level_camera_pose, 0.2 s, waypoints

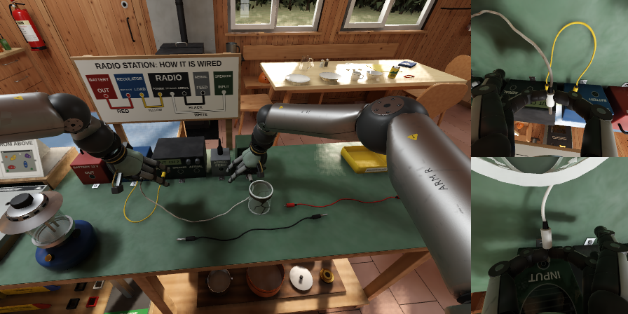R 51 572 581, -19 97 18, -96 -14 -26, 0, tips 0 -11 127, 23 78 145, 0 5 129, -23 78 145. L -299 472 458, 8 94 34, -100 9 1, 7, tips 0 14 129, 23 -78 145, 0 -10 131, -23 -76 145. Base. Camera 615, 0 64 77, 100 0 0
R513643395481597518404486474000t500500500i500500500m500500500r500500500 L425618364508594534400509501007t500500500i500500500m500500500r500500500 B500500500

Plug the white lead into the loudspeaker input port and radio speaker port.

R501643385489598518402492482000t500505498i500498501m500490494r500498501 L425618364508594534400509500000t500492495m500512494 B499500500
